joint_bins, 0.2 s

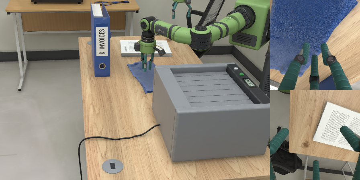R joints 118 1 -105 73 -59 86 -113, 474 54 225, 0 0 -100, 0 100 0, 102. L joints 50 86 -50 97 87 -89 32, 397 488 78, 1 0 -100, -36 93 0, 27. Torso joints 599. Camera -484 1851 839, 50 -72 -48, -81 -58 4

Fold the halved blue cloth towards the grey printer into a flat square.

128 128 128 127 128 128 128 255 115 151 115 125 142 154 90 67 128
